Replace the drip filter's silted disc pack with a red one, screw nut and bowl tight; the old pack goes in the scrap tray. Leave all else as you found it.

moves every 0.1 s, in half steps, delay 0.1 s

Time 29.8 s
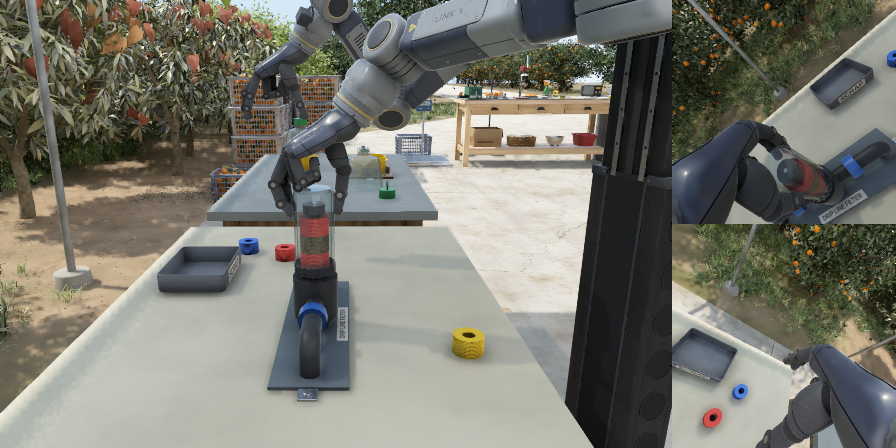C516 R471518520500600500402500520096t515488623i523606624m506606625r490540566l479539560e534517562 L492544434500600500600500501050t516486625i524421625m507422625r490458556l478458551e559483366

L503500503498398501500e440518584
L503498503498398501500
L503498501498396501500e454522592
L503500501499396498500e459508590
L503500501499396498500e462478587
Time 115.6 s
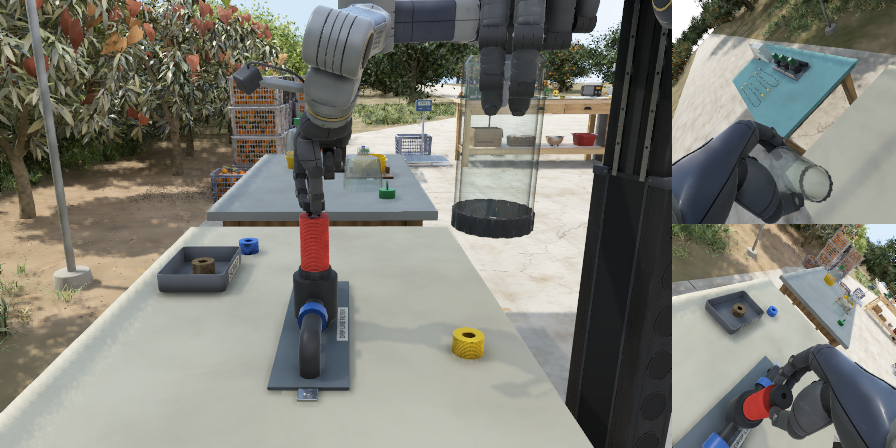C516 R491543434500600500480500598027t513525624i524565625m506568626r490543556l478542551e514480481 L529503348500600500526500597050t515487624i524422626m506423626r490457556l478459551e609460345

R503498503498446501500t501497500r500498506l501498505
R504496505498418501500i500504500m500502500r500499505l500499504e473478548
R502496506500404500500r500499503l500499503
R504496505500402500500r500498504l500500502e474468565
R503498503500400500500
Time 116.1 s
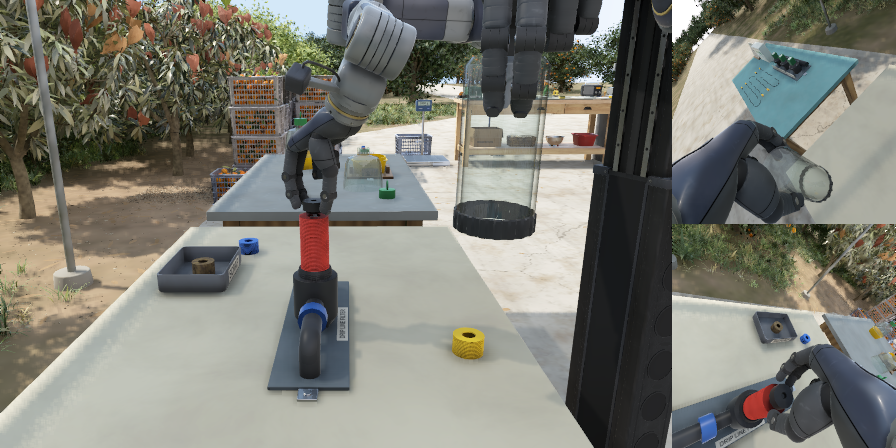C516 R491543434500600500428500569037t515521624i524573625m506573625r490541561l478540555e509476491 L529503348500600500526500597050t515487624i524422626m506423626r490457556l478459551e610460346

R503500503500400500500r500499503l501500502e480472577
R505500503500402500500r500500502e485472585
R503498503500400500500l500500502
R501498504499400498500r500501501e496482594
R501498504497402499500
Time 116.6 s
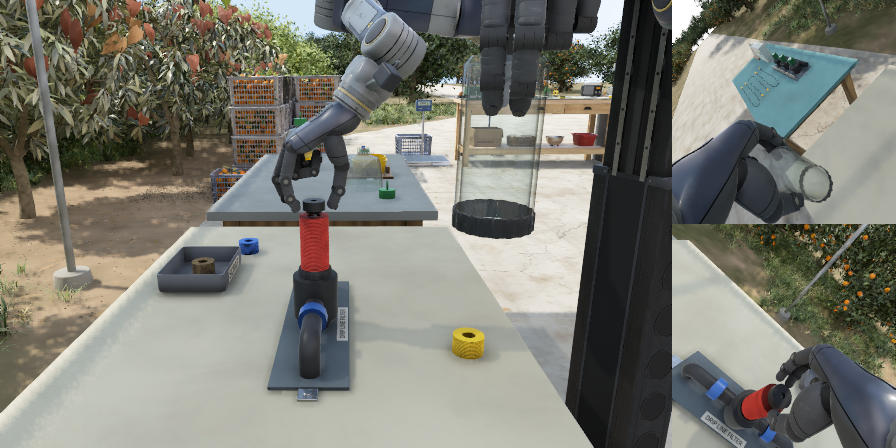C516 R492543434500600501402500481037t515521624i524573625m506573625r490539565l479540558e504468513 L529503348500600500526500597050t515487624i524422626m506423626r490457556l478459551e610460345

R501498502498410501500e505488570
R503498501497424499500l501499501e507476544
R501498502499432498500
R498498501500438500500
R498498501498442501500
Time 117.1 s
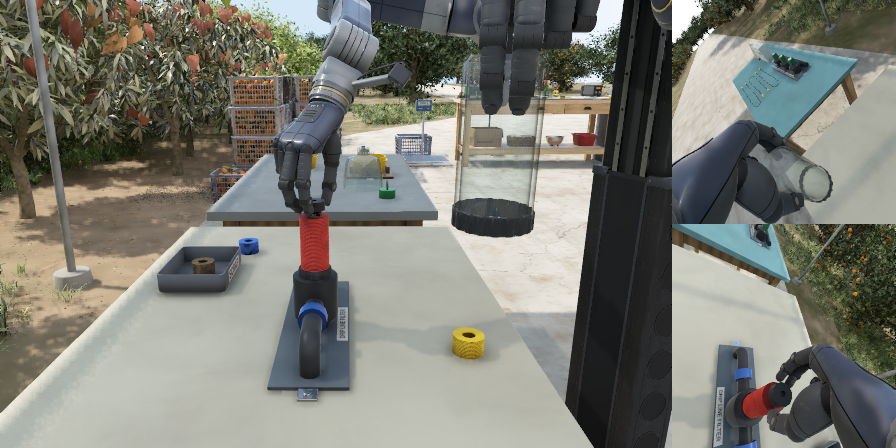C516 R492543434500600501447501415037t515521624i524573625m506573625r490540566l479539560e505463530 L529503348500600500526500597050t515487624i524422626m506423626r490457556l478459551e610460345

R500498500498444501500
R501498502500442500500
R503498503500436500500e500594508
R503498503498430501500e505614490
R501500504500422500500
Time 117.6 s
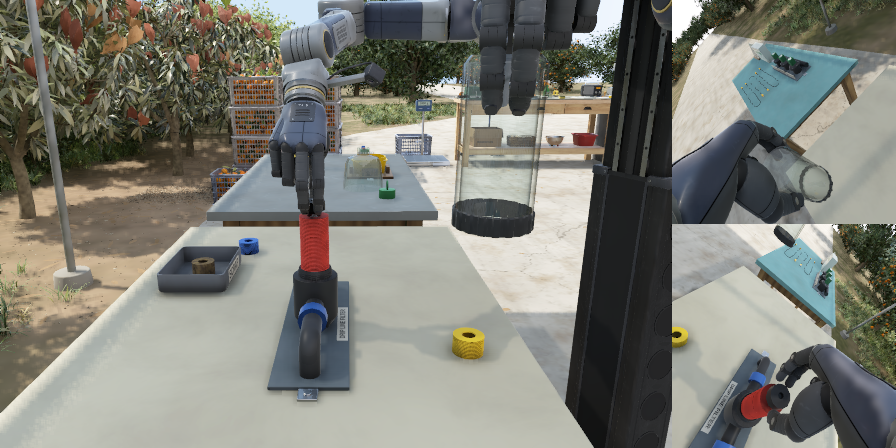C516 R492542434500600501500501400037t515521624i524573625m506573625r490540566l479539560e505478535 L529503348500600500526500597050t515487624i524422626m506423626r490457556l478459551e610460345

R501502504500412500500
R503502501500402500500
R502500499501398502500e494492389
R503498501501410502500t500504500i500495500m500495500
R503496503500436500500
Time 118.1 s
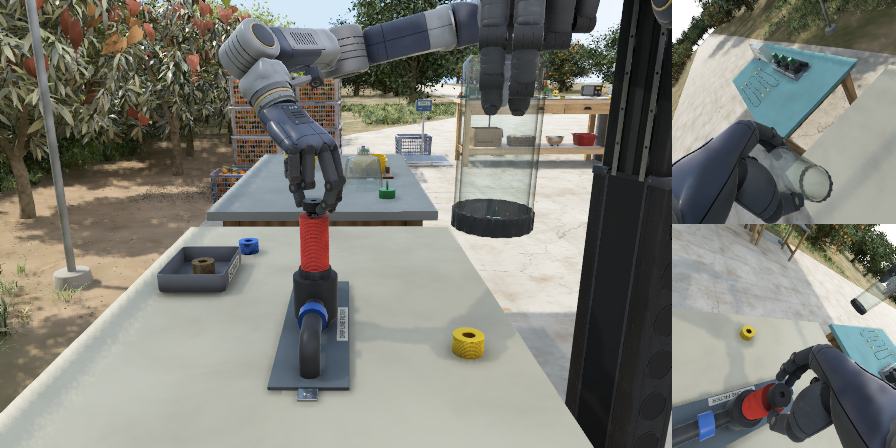C516 R492543434500600500575500434037t515521624i524573625m506573625r490540566l479539560e505489516 L529503348500600500526500597050t515487624i524422626m506423626r490457556l478459551e610460345

R503496503500462500500t500504500i500495500m500495500
Rt500504500i500495500m500495500
R502498506500496500500t500499500i500495500m500495500
Ri500494500m500494500
Rt501504499i499498499m500498499
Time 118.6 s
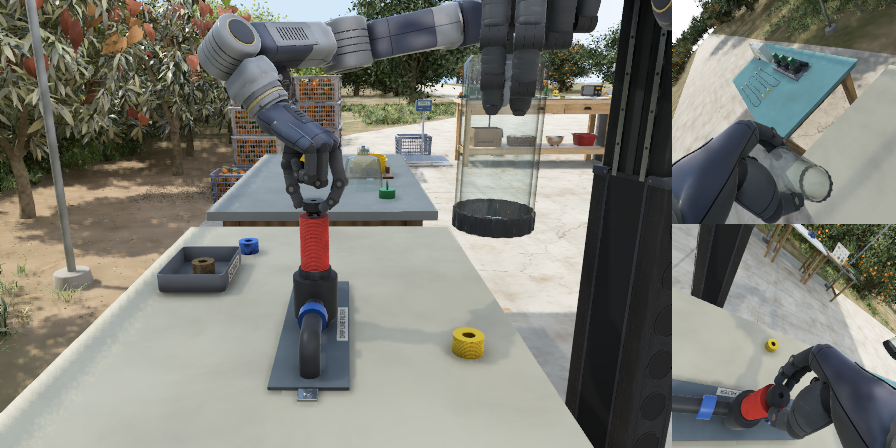C516 R492542434501600500593499463027t515524624i524566626m506565626r490540566l479539560e506487505 L529503348500600500526500597050t515487624i524422626m506423626r490457556l478459551e610460345

R501500504501506502500t501513497i499495498m500495497r500500498l500501498
R499500504501520502500t502521495i498491497m500492496r500500497l500500497
R499500504500540500500t502522495i498490497m500490496l501500497e495506545
R499500504498570501500t502519495r500500497l501500497
R501500504501594502500t501514497i499491498m500492497r500500497e498510601
